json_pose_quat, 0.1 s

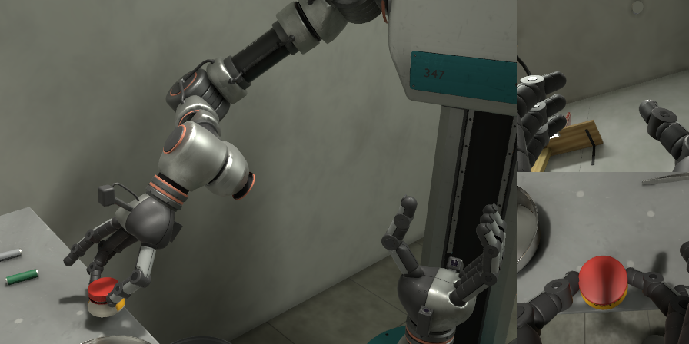R 648 -407 56, 64 -27 -72, -37 -93 2, 37, tips 0 -28 144, 23 77 145, 0 27 146, -23 77 145. L 540 35 236, 0 0 100, 0 -100 0, 70, tips 0 45 145, 23 -42 146, 0 -43 146, -23 -43 146. Base. Camera 1161 134 579, -79 -44 -43, -48 88 -1
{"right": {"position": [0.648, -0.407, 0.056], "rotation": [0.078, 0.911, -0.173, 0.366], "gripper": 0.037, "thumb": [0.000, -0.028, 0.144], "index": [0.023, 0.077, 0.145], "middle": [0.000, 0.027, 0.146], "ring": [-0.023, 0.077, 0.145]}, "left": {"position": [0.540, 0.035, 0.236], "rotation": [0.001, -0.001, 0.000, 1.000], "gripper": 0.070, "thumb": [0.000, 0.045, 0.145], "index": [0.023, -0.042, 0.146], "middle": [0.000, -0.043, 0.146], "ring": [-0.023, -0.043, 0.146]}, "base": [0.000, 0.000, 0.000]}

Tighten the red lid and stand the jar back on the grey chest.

{"right": {"position": [0.648, -0.406, 0.056], "gripper": 0.022, "thumb": [0.000, 0.001, 0.132], "middle": [0.000, -0.020, 0.119]}, "left": {"index": [0.023, -0.043, 0.146], "ring": [-0.023, -0.044, 0.146]}}
